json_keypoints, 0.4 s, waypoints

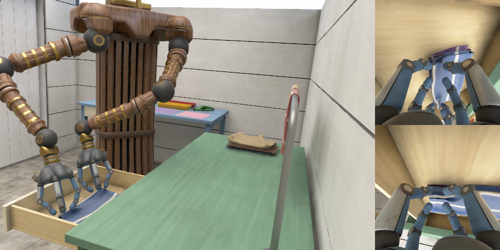R 508 -492 737, 44 12 -89, 11 98 18, 46, tips 0 -32 179, 32 0 179, 0 33 179, -33 0 179. L 366 -314 736, 43 13 -89, 10 98 19, 45, tips 0 32 179, 32 0 179, 0 -32 179, -32 0 179. Base. Camera 1643 -673 1343, -82 53 -22, 53 85 7
{"right": {"points": [456.1, -506.1, 843.9, 504.9, -523.8, 730.8, 512.0, -459.7, 742.8], "thumb": [0.0, -32.5, 178.7], "index": [32.5, 0.3, 178.8], "middle": [0.0, 32.7, 179.0], "ring": [-33.1, 0.1, 178.7]}, "left": {"points": [314.2, -328.7, 843.4, 369.3, -281.9, 742.3, 362.5, -345.4, 730.1], "thumb": [0.0, 32.5, 179.1], "index": [32.5, 0.3, 179.2], "middle": [0.0, -32.2, 179.1], "ring": [-32.2, 0.1, 179.0]}, "base": [0.0, 0.0, 0.000]}

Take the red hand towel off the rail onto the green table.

{"right": {"points": [503.8, -485.9, 969.2, 517.1, -524.2, 847.7, 527.4, -435.7, 853.8], "thumb": [0.0, -44.5, 178.7], "index": [44.5, 0.3, 178.8], "middle": [0.0, 44.7, 179.0], "ring": [-45.1, 0.1, 178.7]}, "left": {"points": [361.2, -307.8, 969.1, 386.2, -257.9, 853.8, 375.3, -346.6, 847.8], "thumb": [0.0, 44.5, 179.1], "index": [44.5, 0.3, 179.2], "middle": [0.0, -45.2, 179.1], "ring": [-45.2, 0.1, 179.0]}, "base": [-0.1, -0.1, 0.000]}
